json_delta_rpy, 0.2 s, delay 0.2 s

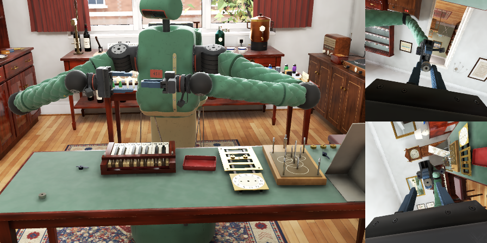R 659 -60 1144, 1 100 0, -1 0 -100, 50. L 658 1 1141, 0 -100 0, 100 0 0, 24. Base. Camera 2026 287 1490, -93 -10 -34, -10 99 -1

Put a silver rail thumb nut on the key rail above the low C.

{"right": {"position": {"x": 0.1, "y": 0.2, "z": -0.3}, "rotation": {"roll": 0.2, "pitch": 0.0, "yaw": 0.0}}, "left": {"grip": 0.00}}
